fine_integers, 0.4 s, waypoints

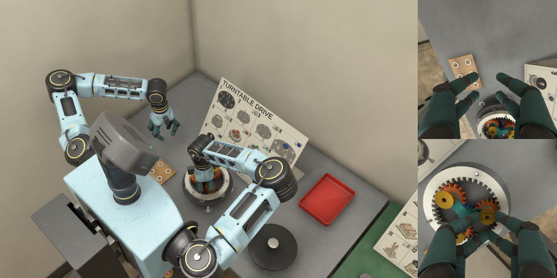R 345 43 108, 0 0 -100, -60 -80 0, 20, tips 18 -18 130, 19 18 131, -19 6 126, -19 -4 126. L 393 299 150, 0 0 -100, 97 -26 0, 29, tips 18 22 131, 19 -23 131, -19 -22 131, -19 22 131. Base. Camera -137 -506 1310, 42 45 -79, 69 -72 -4
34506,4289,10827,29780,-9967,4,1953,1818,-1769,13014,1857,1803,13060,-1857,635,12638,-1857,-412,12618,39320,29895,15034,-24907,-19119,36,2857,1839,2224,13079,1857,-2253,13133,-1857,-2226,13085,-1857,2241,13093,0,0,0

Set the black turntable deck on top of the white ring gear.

36214,5047,10858,20954,-23462,73,461,1845,343,12145,1857,-1307,11454,-1857,-1131,11620,-1857,1311,11533,39276,30009,14991,-25000,-19012,12,2868,1835,2230,13075,1857,-2263,13128,-1857,-2153,13074,-1857,2167,13062,-2,5,1
